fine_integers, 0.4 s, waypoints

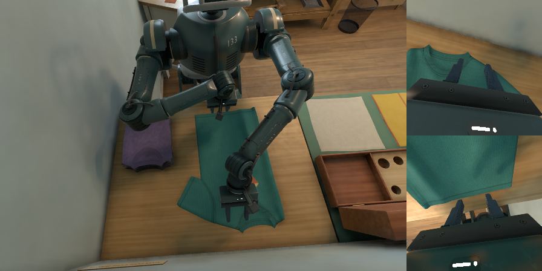R 265 3 872, -18 0 -98, -1 -100 0, 51. L 685 1 874, 58 -3 -81, -2 -100 3, 48. Base. Camera 711 -88 1566, -43 1 -90, 11 99 -4
26494,314,87231,31268,-238,-2759,5058,68503,55,87424,29612,-141,9466,4848,0,0,0

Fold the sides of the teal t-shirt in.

26497,-1991,87165,31271,-246,-2759,5058,68429,-2339,87402,29834,-284,9775,4848,-20,3,0
